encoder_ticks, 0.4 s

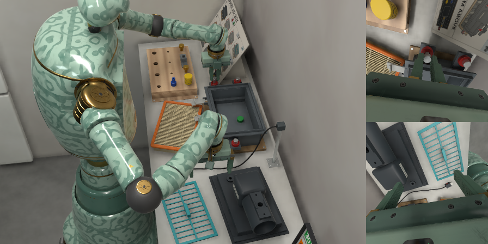R joints 69 68 -66 122 120 -116 -2, 389 -310 220, 1 0 -100, -100 -5 -1, 110. L joints 47 38 -43 98 101 -131 0, 475 254 124, 0 0 -100, 100 6 0, 16. Torso joints 362. Base. Camera 245 -1229 1397, 5 70 -72, 100 -7 -1
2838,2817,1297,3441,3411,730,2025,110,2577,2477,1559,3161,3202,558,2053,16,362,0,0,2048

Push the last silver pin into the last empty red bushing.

2841,2810,1295,3435,3413,726,2026,110,2537,2455,1572,3125,3123,612,1987,0,361,0,0,2048
